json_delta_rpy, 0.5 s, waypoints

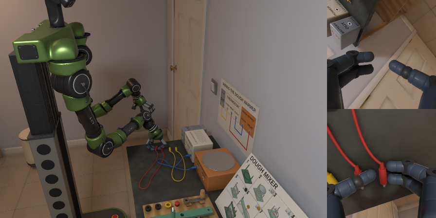R 462 60 859, 1 0 -100, -92 39 -1, 16, tips 0 -17 128, 12 16 130, -12 16 130. L 471 273 1006, 59 -25 -76, -41 72 -56, 23, tips 0 20 129, 12 -20 131, -12 -20 130. Base. Camera 239 -1241 1808, 18 87 -45, 98 -21 -1

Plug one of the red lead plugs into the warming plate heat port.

{"right": {"position": {"x": -3.0, "y": 0.0, "z": -6.7}, "rotation": {"roll": 0.0, "pitch": 0.7, "yaw": 0.1}, "grip": 0.05, "thumb": {"thumb_x": 0.0, "thumb_y": 2.9, "thumb_z": 1.5}, "index": {"index_x": 0.0, "index_y": -7.5, "index_z": 0.5}, "middle": {"middle_x": 0.0, "middle_y": -7.3, "middle_z": 0.5}}, "left": {"position": {"x": 0.3, "y": 0.3, "z": 0.0}, "thumb": {"thumb_x": 0.0, "thumb_y": 0.3, "thumb_z": -0.6}, "index": {"index_x": 0.0, "index_y": -0.6, "index_z": -0.2}, "middle": {"middle_x": 0.0, "middle_y": -0.3, "middle_z": 0.0}}, "base": {"forward": -0.1, "left": 0.1, "turn_left": 0.0}}
